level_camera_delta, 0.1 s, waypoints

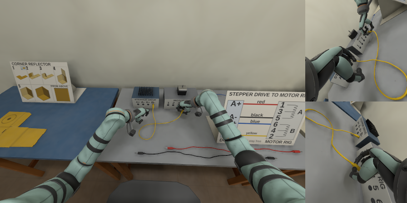R 185 530 423, 0 100 0, -77 0 64, 1, tips 14 29 90, 18 47 91, 5 38 53. L -48 493 353, 19 96 23, -63 30 -72, 14, tips 14 -21 90, 15 -58 91, 5 -37 62. Base. Camera 598, 0 71 70, 100 0 0

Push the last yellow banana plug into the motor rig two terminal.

R484496516500472500499t501508496i499493496m500500500 L500501499499499500501t500500500i500500500m500500499 B500500500
